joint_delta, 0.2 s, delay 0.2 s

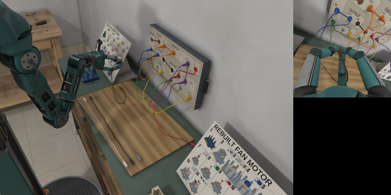R joints -28 4 142 7 -72 101, 509 154 1132, 92 -12 -37, -13 -99 -1, 5, tips 0 -19 151, 5 3 153, -7 4 154. Torso joints 724. Base. Camera 121 -834 1766, 38 67 -63, 88 -48 2

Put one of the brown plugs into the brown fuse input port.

R470502432354679480502t500509496i484491490m517489489 B500500500
